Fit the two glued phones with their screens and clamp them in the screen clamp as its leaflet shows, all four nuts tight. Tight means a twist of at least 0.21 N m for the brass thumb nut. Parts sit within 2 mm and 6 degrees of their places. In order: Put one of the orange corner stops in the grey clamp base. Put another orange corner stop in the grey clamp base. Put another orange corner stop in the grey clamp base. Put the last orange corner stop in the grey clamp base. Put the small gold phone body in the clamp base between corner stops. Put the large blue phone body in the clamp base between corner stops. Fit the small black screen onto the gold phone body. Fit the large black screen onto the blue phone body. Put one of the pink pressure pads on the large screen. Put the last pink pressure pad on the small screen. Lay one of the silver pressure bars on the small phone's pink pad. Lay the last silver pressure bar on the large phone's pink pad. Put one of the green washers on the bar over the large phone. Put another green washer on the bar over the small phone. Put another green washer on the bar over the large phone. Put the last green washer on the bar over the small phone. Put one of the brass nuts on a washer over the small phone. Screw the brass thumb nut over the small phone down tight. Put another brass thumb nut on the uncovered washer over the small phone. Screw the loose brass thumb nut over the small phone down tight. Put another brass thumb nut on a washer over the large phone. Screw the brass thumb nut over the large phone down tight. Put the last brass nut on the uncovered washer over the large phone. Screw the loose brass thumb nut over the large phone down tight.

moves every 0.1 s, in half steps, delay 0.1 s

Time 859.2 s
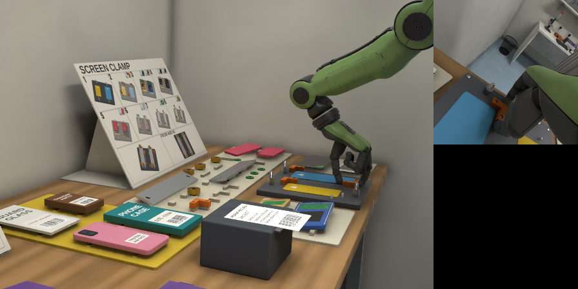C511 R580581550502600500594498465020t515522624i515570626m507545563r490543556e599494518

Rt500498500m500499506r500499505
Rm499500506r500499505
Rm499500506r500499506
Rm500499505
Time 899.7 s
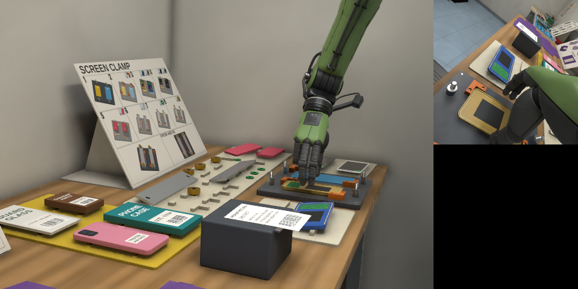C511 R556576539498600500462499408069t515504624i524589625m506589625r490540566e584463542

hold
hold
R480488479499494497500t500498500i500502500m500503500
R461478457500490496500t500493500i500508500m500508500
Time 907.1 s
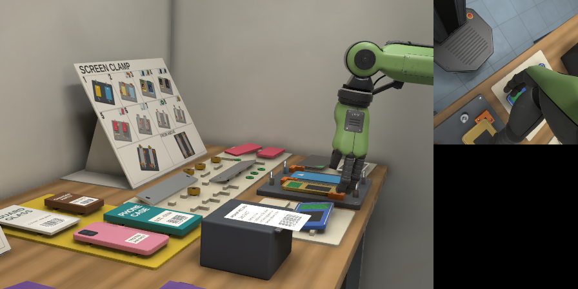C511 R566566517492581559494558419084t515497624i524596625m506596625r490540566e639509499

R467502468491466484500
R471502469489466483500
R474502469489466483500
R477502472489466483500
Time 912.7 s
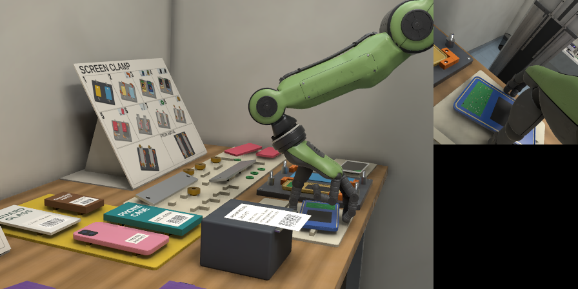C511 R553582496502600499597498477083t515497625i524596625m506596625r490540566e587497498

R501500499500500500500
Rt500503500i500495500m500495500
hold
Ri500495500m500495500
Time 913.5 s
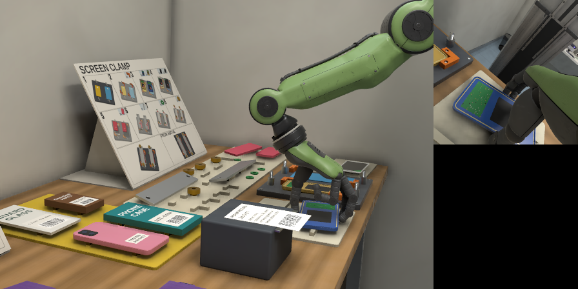C511 R553582496502600499597498477071t515502624i524588625m506588625r490540566e587497498

Rt500502500i500499500m501500500
Rt500506500i500497500m500498499r500500499
Rt500510500i500495500m500496499r500500497
Rt500511500i500494500m500494499
Rt500512500i500494500m500493500r500500497
Rr500500497
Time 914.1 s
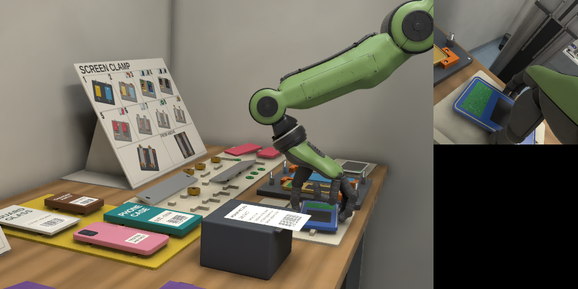C511 R553582496502600499597498477068t515504624i524587625m506587625r490540564e587497498

Ri499494500
Rr500500497
R500496500
R499486501r500501497
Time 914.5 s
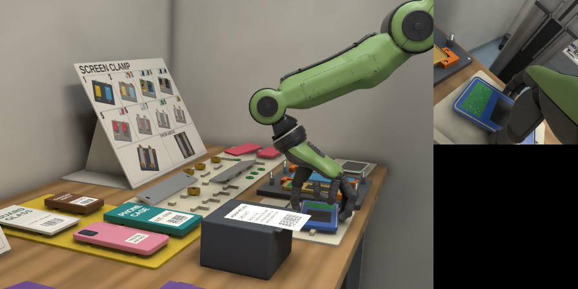C511 R553582496502600499597498477067t515504624i524587625m506587625r490540560e587497498

R499480499501506501500
R500478497507512504500
R503480494513522505500t501512500r500501498
R504482496517530506500
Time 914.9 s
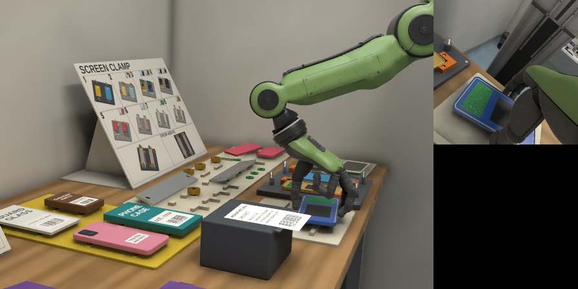C511 R553579496500600501596500474067t515504624i524587625m506587625r490541558e591499497

R504484496518532508500
R503482497518534511500r500502499
R501482499518534511500
R503484500517536509500
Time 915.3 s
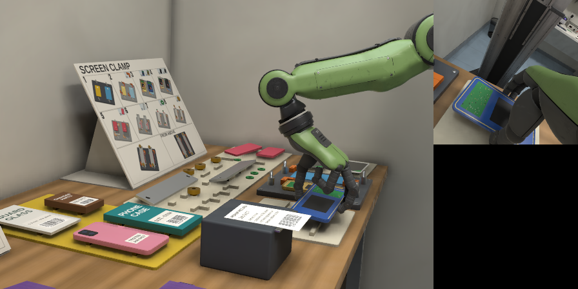C511 R553575496496599513588509454067t515504624i524587625m506587626r490542556e598502495

R503486500517536509500
R501486501515536510500
R500488503515536510500
R501488504514536509500
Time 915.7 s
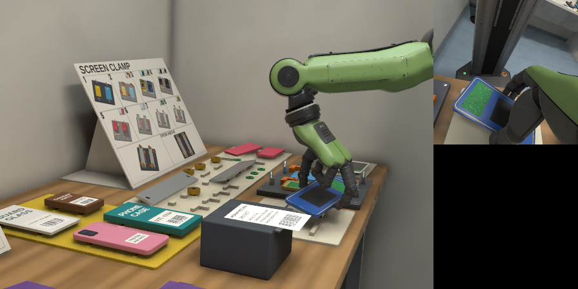C511 R554572497494596526573522435067t515504624i524587625m506587626r490544555e604505493

R500488503512536510500
R498490504512536510500
R498490504511536512500
R497490506511536512500
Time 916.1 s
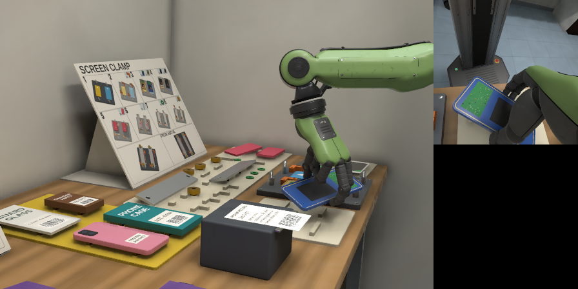C511 R554570498496593536552533421067t515504624i524587625m506587626r490544555e609506492

R498490504510536510500
R497490503508538512500
R496490504508538512500
R494490503505538512500
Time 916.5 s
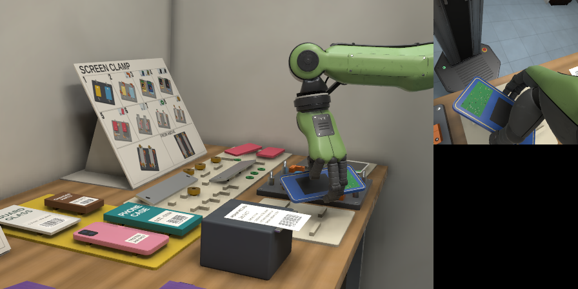C511 R553568499499590543527542413067t515504624i524587625m506587626r490544555e614507491

R494490503505536512500
R496490501504538513500
R496490501502538511500
R496490501502538511500
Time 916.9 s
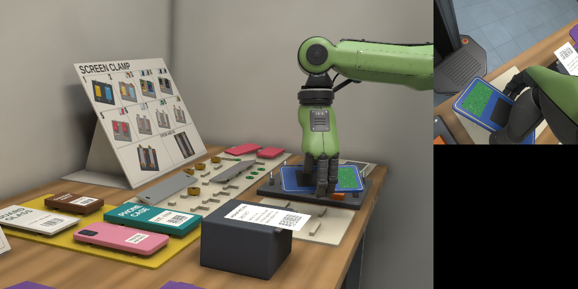C511 R552566499503589546499546411067t515504624i524587625m506587626r490544555e618508491

R496490501501536513500
R496490504501538513500
R494490505501538513500
R496490507499538514500
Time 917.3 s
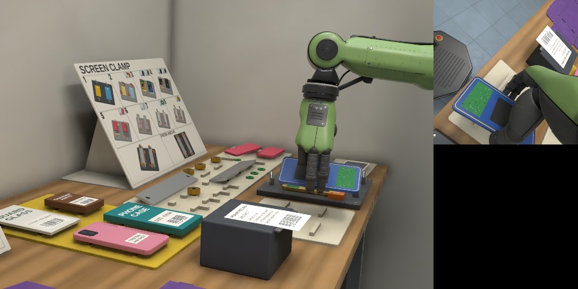C511 R552564500508589545472546416067t515504624i524587625m506587626r490544555e622508490

R495490510499538514500
R497490514498538513500
R497492517498536513500
R498492521498536513500
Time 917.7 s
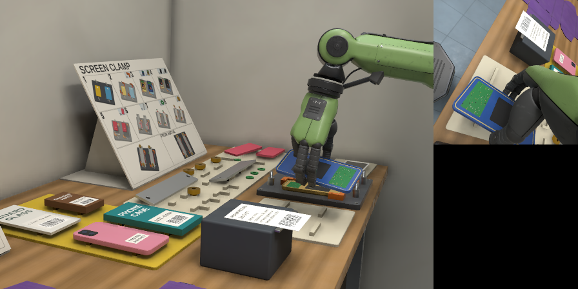C511 R551562501512590542446541427067t516504624i524587625m506587626r490544555e626509491

R498492524498538513500
R500492527498538513500
R502492531498538513500
R503492533498538513500
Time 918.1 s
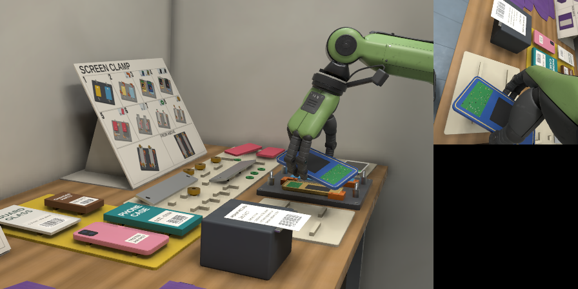C511 R551561506515592537425535444067t516504624i524587625m506587626r490544555e631509494

R503492535498538513500
R506494538497536511500
R506494538495536513500
R509494539495538513500
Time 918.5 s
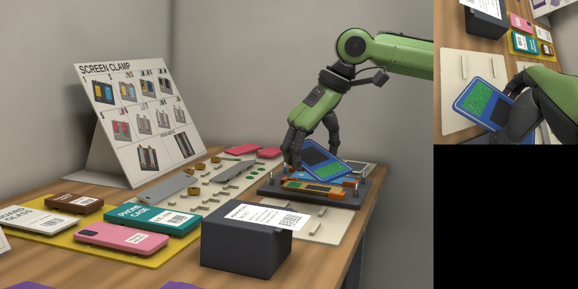C511 R551559513516594531410526465067t516504624i524587625m506587626r490544555e636509500

R510494540495538513500
R513492540492538512500t499511500i501494500m499494499
R514494539492536512500
R514494542492536512500
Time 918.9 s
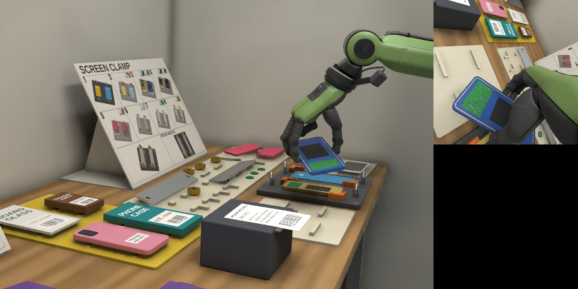C511 R553558520514596522402517490067t516504624i524587625m506587626r490544555e642509507

R515494543491538511500
R518494546490538510500
R520494547491538508500
R518494549491538508500
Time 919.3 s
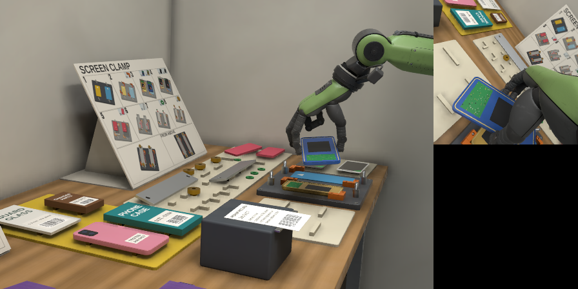C511 R556557528511599513402509515067t515504624i525587625m506587625r490544555e648507515

R519494550491538508500
R521494552491538505500
R522494553493538504500
R522494550493540504500t501512500i499494500
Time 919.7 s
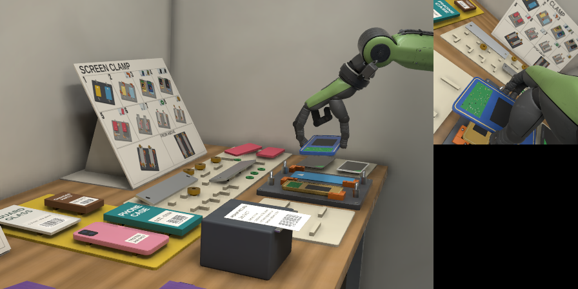C511 R560556538508600503409506540067t515504624i525587625m506587625r490544555e653504525

R522494550493540504500
R522496550493540501500
R522496547494540500500
R522498545494540500500
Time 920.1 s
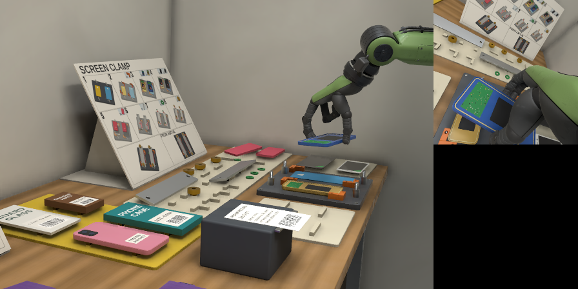C511 R565556548506600496423507564067t515504624i524587625m506587625r490544555e655500535

R523498539497536500500
R520498533497532500500
R513496523499524499500
R507498510
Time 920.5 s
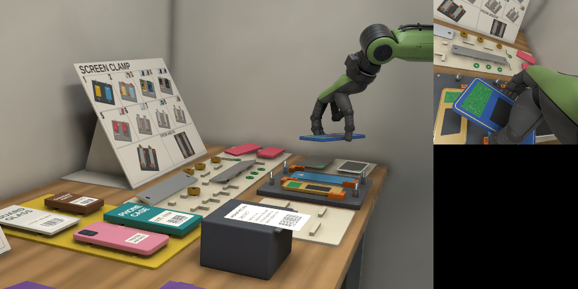C511 R569555556504600491442510581067t515504624i524587625m506587625r490544555e656496540

R500498503500504500500
hold
hold
B500500504
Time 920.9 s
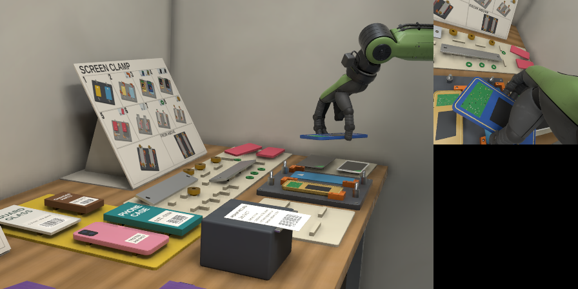C511 R570555557504599490447510584067t515504624i524587625m506587625r490544555e656496541

B500500517
B500500535
B500500552
R497500497 B500500563
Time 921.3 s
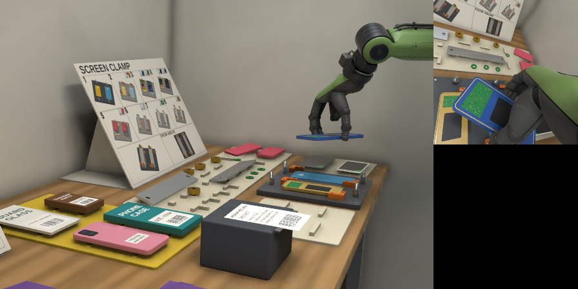C511 R566555554504599490443510582067t515504624i524587625m506587625r490544555e652496542

R498498497 B500500569
B500500567
B500500560
B500500547
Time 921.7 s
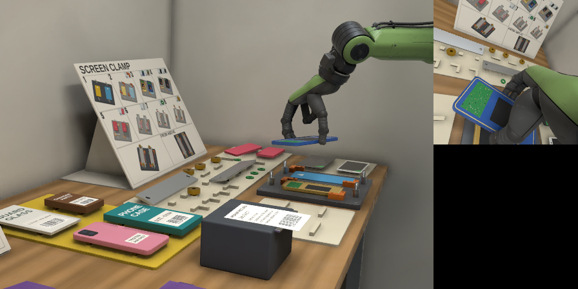C511 R549555538506599491429510570067t515504624i524587625m506587625r490544555e636496542

B500500530
hold
R503500501
hold
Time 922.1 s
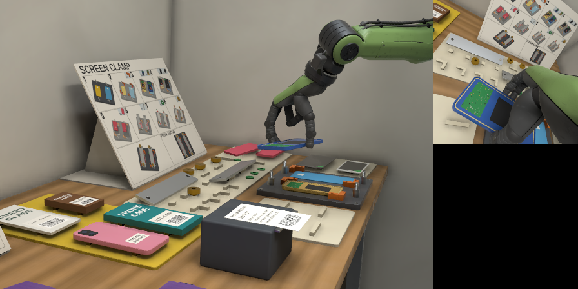C511 R542555528507599492423510563067t515504624i524587625m506587625r490544555e628496541

hold
hold
hold
R506506513499512498500
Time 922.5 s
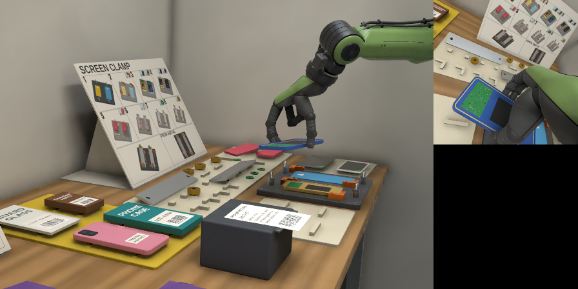C511 R542555529507599492423510563067t515504624i524587625m506587625r490544555e629496541

R514512526499524498500
R519518537498534496500
R524520542498538496500
R524520542499540498500
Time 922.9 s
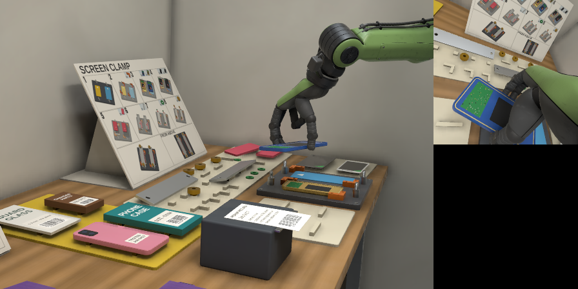C511 R544558533507599490433512573067t515504624i524587625m506587625r490544555e629495543

R525520541501540497500
R525518541503540497500
R525518541504540498500
R525516541504540498500
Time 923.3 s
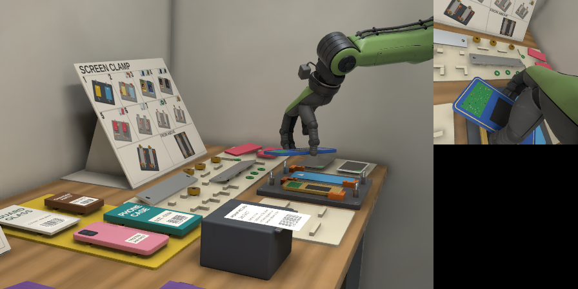C511 R549562542506599488456513589067t515504624i524587625m506587625r490544555e628494544

R527518540505540498500
R527516540506540499500
R529516540506540499500
R532516541508540499500
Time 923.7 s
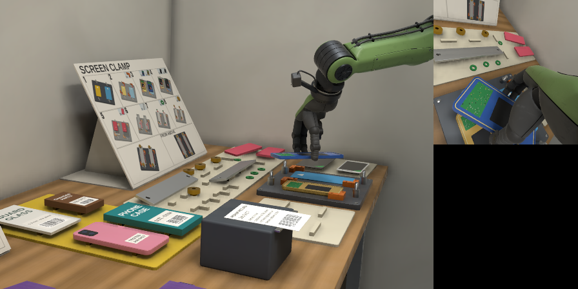C511 R555566550503599490483510598067t515504624i524587625m506587625r490544555e628494545

R532518542509540500500
R532518542511540500500
R532518542511538500500
R531516539511534500500
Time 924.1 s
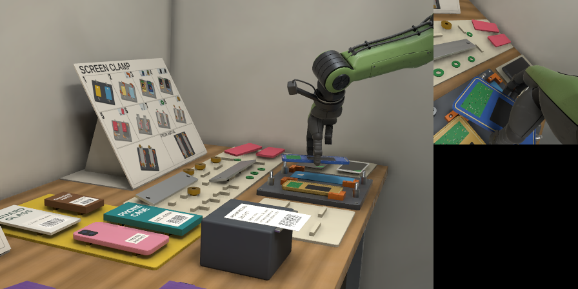C511 R561570559501600496512504599067t515504624i524587625m506587625r490544555e627494545

R531516534511530500500
R523518527507522501500
R516522517503516501500
R508516507
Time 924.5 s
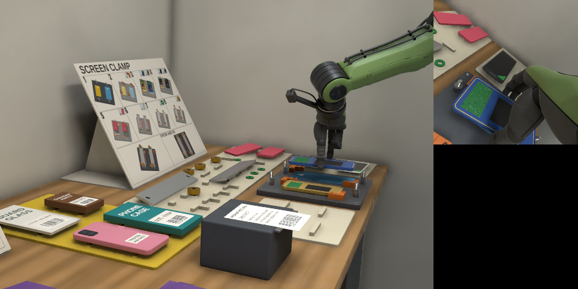C511 R567574566501600502532498595067t515504624i524587625m506587625r490544555e625494545

R503506501500504500500i499494500m501494499
hold
hold
R500508500498500501500
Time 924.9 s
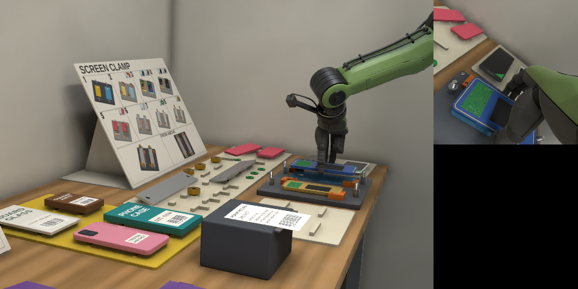C511 R568576567501600502536497593067t515504624i524587625m506587625r490544555e625495544

R500518500498502501500
R499520498498502501500
R499516498497502499500
R500512500
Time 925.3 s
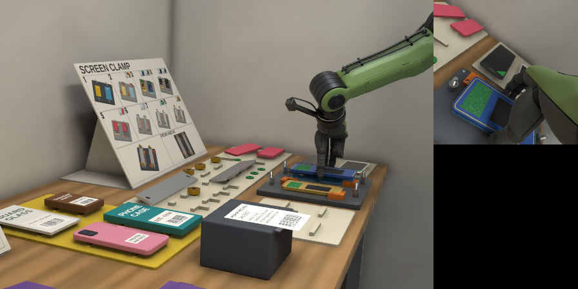C511 R568579567500600501537499593067t515504624i524587625m507587625r490544555e624496543

R500510500
hold
hold
R499500498500498500500
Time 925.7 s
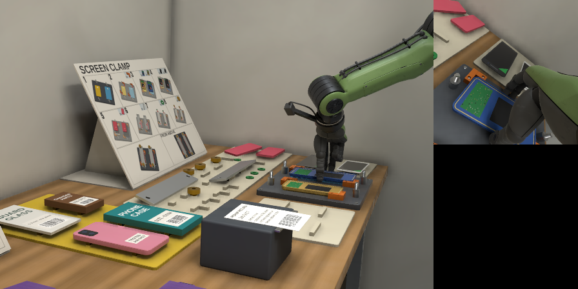C511 R568581567501600500538500593067t515504624i524587625m507587625r490544555e623496542

hold
hold
hold
R501500502t500509500i500496500m500496499
Rt500503500i500499500m500498500
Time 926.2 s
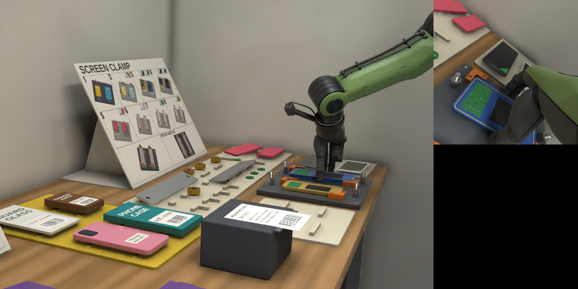C511 R568581567501600500537500593067t515504624i524587625m507587625r490544555e623496542

Rt500499500i500501500m500501500
Rt500498500i500502500m500502500
Rt500497500i500504500m500504500
Rt500496500i500505500m500504500
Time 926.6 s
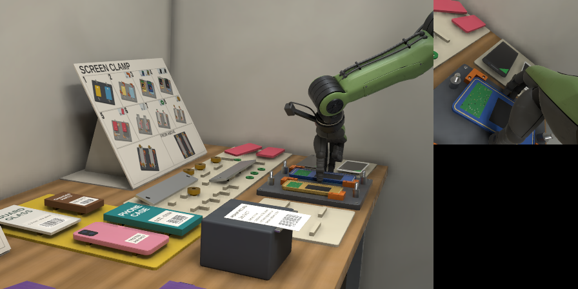C511 R568581567501600500537500593071t515502624i524588625m507588625r490544555e623496542

Rt500497500i500505500m500505500r500498504
Rt500499500r500497506
Rr500498507
Rr500499506
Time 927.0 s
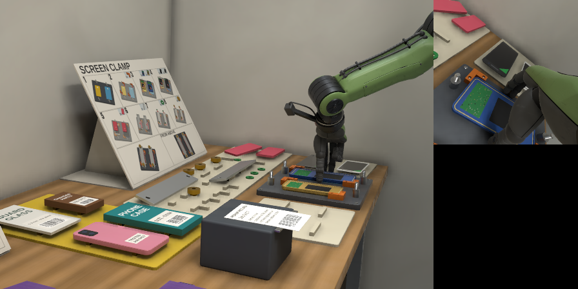C511 R568581567501600500537500593080t515499624i524594625m507594625r490541560e623496542

Rr500499505
Rt500501500
hold
R502494499t500505500i500496500m500496500
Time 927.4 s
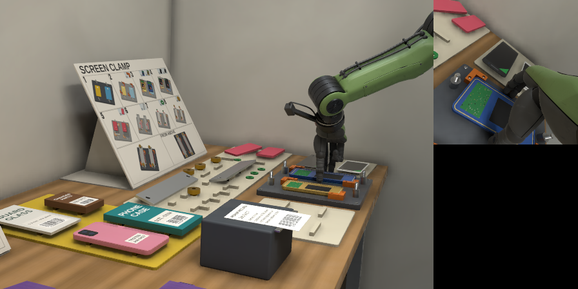C511 R568581567501600500537500593079t515499624i524594625m507594625r490540566e623496542

R500468500504494498500t500506501i500498500m500497500
R499446507506486499500t500504500i500497500m500497500
R500454520504476500500t500505500i500498500m500498500
R503482531501466502500t500508500i500496500m500496500r500501498
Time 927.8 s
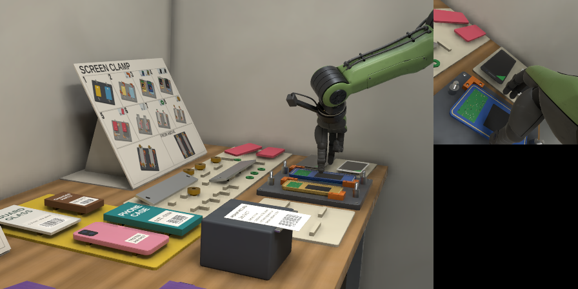C511 R568574568501600503531497595071t515505624i524591625m507591625r490540566e625494545

R501498537499460503500t500499500i500499500m500499500r500501500
R501500537498460501500r500500501
R502500534498460501500
R502500534498460501500
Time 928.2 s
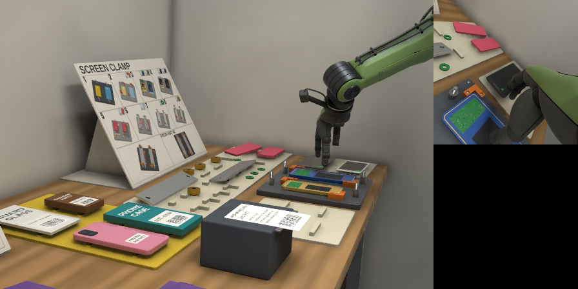C511 R568573576500600502504498600068t515506624i524589625m507589625r490540566e630488552

R503500531498460501500
R505500531498460501500
R506500528497458499500
R505498526497460499500
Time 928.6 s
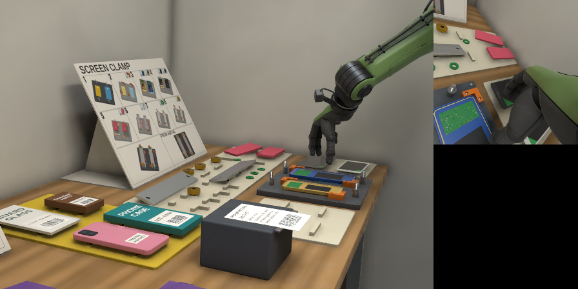C511 R569573582499600501475499597069t515505624i524589625m507589625r490540566e634481559

R506498524497460499500
R508498523497460499500
R507500521497460499500
R506500519497460499500
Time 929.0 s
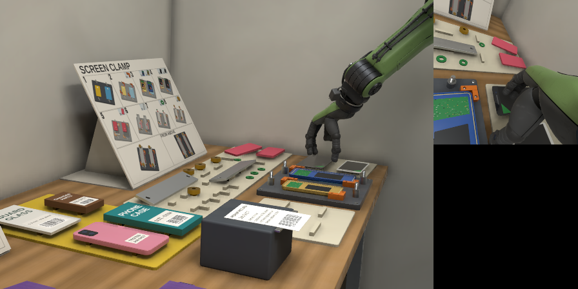C511 R570573587500600499449501586069t515505624i524589625m507589625r490540566e636473564

R509500516497460499500
R508498514497460499500
R511498510497460499500
R513498509497460499500
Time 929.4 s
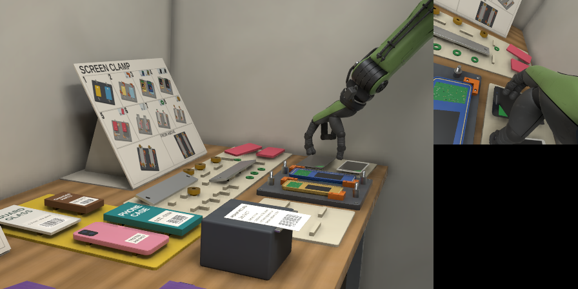C511 R572573590502600497427504568069t515505624i524589625m507589625r490540566e636468568

R515500509497460499500
R514500507500460500500
R513498505500464500500
R514498502499470503500
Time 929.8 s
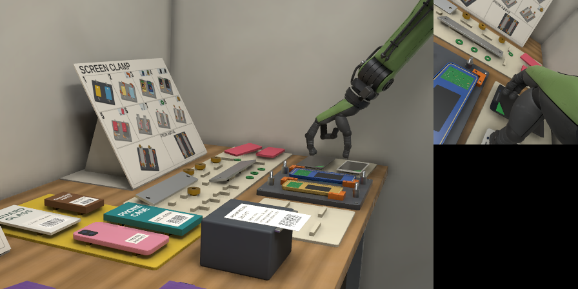C511 R575573591504600497410505544069t515505624i524589625m507589625r490540566e636465570

R513504500499478503500
R513510499499484503500
R508508499501492502500
hold
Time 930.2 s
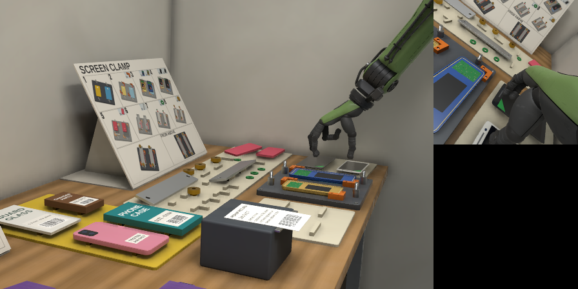C511 R578574592502600497405503530069t515505624i524589625m507589625r490540566e637465569

hold
B500500499
B500500489
B500500473
B500500460
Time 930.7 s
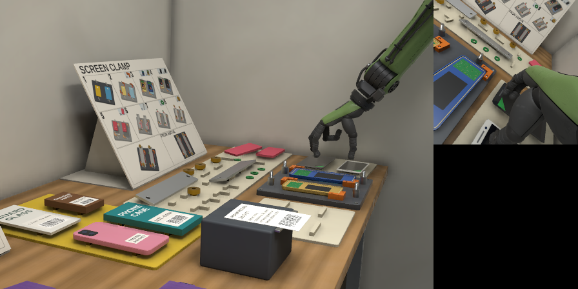C511 R578574592502600497405503531069t515505624i524589625m507589625r490540566e638466569

R503500501 B500500459
R503500501 B500500473
hold
R495500499
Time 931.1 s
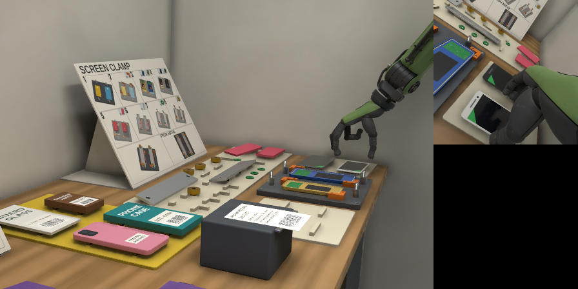C511 R593574598502600497409503540069t515504624i524589625m507589625r490540566e649466569

hold
R499500498
hold
hold
